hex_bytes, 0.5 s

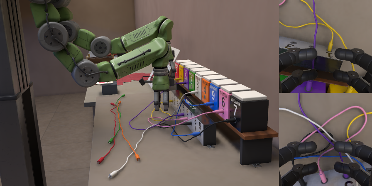R 76 377 1199, 1 100 1, 14 -1 99, 23, tips 19 -19 131, 18 20 130, -18 21 131, -18 -20 131. L 112 295 1436, 1 100 0, -32 0 95, 24, tips 19 20 130, 18 -20 130, -18 -20 131, -18 20 131. Base. Camera 447, -1 24 97, 100 5 0

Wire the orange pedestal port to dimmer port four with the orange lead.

97E3AC78B8067FFC7AD13800800800800800800800800800800800800AF6AD78D07FE80E38AD06800800800800800800800800800800800800800800800
